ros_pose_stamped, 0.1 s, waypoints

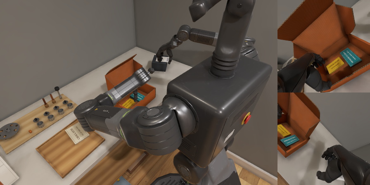R 503 -346 1016, -1 -2 -100, 94 35 -2, 47, tips 15 16 124, 21 77 126, 4 78 126, -12 79 122, -27 81 109. L 462 -19 938, 1 0 -100, -99 -15 -1, 61, tips 15 -9 124, 21 -85 126, 4 -84 125, -13 -85 121, -27 -87 109. Base. Camera -191 443 1639, 59 -48 -64, -66 -75 -5
right_pose: {position: {x: 0.5027, y: -0.3462, z: 1.0163}, orientation: {x: 0.572, y: 0.820, z: -0.011, w: 0.000}}
right_gripper: {position: 0.0469}
right_thumb: {thumb_x: 0.0153, thumb_y: 0.0158, thumb_z: 0.1245}
right_index: {index_x: 0.0208, index_y: 0.0773, index_z: 0.1258}
right_middle: {middle_x: 0.0040, middle_y: 0.0782, middle_z: 0.1255}
right_ring: {ring_x: -0.0123, ring_y: 0.0785, ring_z: 0.1215}
right_little: {little_x: -0.0272, little_y: 0.0807, little_z: 0.1094}
left_pose: {position: {x: 0.4615, y: -0.0191, z: 0.9379}, orientation: {x: -0.758, y: 0.652, z: -0.005, w: 0.004}}
left_gripper: {position: 0.0606}
left_thumb: {thumb_x: 0.0154, thumb_y: -0.0088, thumb_z: 0.1243}
left_index: {index_x: 0.0211, index_y: -0.0847, index_z: 0.1257}
left_middle: {middle_x: 0.0041, middle_y: -0.0842, middle_z: 0.1253}
left_ring: {ring_x: -0.0126, ring_y: -0.0850, ring_z: 0.1212}
left_little: {little_x: -0.0273, little_y: -0.0871, little_z: 0.1091}
base: {forward: 0.0000, left: 0.0000, turn_left: 0.000}

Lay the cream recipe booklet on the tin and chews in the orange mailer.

right_pose: {position: {x: 0.5027, y: -0.3447, z: 1.0166}, orientation: {x: 0.572, y: 0.820, z: -0.011, w: 0.001}}
right_gripper: {position: 0.0472}
right_thumb: {thumb_x: 0.0155, thumb_y: 0.0155, thumb_z: 0.1245}
right_index: {index_x: 0.0207, index_y: 0.0774, index_z: 0.1258}
right_middle: {middle_x: 0.0040, middle_y: 0.0781, middle_z: 0.1260}
right_ring: {ring_x: -0.0123, ring_y: 0.0783, ring_z: 0.1215}
right_little: {little_x: -0.0272, little_y: 0.0806, little_z: 0.1094}
left_pose: {position: {x: 0.4440, y: 0.0284, z: 0.9445}, orientation: {x: -0.760, y: 0.650, z: 0.000, w: 0.003}}
left_gripper: {position: 0.0608}
left_index: {index_x: 0.0211, index_y: -0.0848, index_z: 0.1257}
left_middle: {middle_x: 0.0041, middle_y: -0.0847, middle_z: 0.1253}
left_ring: {ring_x: -0.0127, ring_y: -0.0842, ring_z: 0.1212}
left_little: {little_x: -0.0270, little_y: -0.0865, little_z: 0.1091}
base: {forward: -0.0002, left: -0.0005, turn_left: 0.000}
